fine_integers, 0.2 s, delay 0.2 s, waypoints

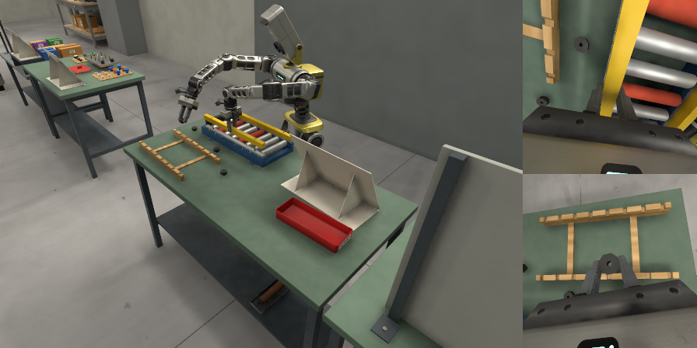R 673 -65 170, 50 27 -82, 47 -88 0, 32. L 438 79 130, -1 0 -100, -93 -36 0, 24. Base. Camera 926 1612 937, -33 -76 -57, -92 40 0
67283,-6513,17003,-27798,-6886,-8705,3243,43810,7938,13041,25885,-17791,-104,2360,0,0,0

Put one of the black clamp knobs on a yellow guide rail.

67309,-6513,17006,-27793,-6879,-8721,2249,43810,7938,12641,25787,-17855,111,1359,62,9,2
